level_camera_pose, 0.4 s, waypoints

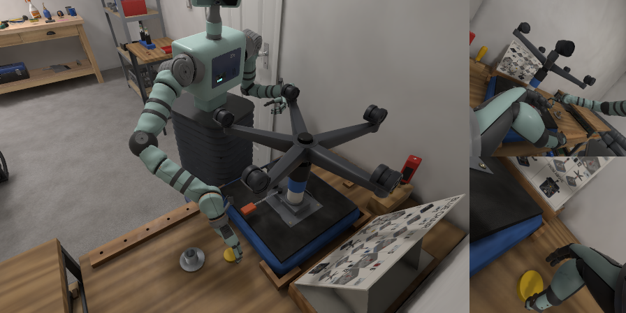R -35 791 454, 0 100 0, 56 0 -83, 68, tips 12 -1 104, 18 79 106, 3 80 105. L 146 572 1048, -90 9 -43, -43 0 90, 50, tips 12 -8 105, 18 -71 105, 3 -70 105. Base. Camera 839, -2 64 77, 100 3 0
R491698364500600500556500417068t500500500i500500500m500500500 L536643512410509457457500590050t500500500i500500500m500500500 B500500500

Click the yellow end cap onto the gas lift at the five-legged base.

R490705364500600500556500417068 L536643512410508457457500590050m500500499
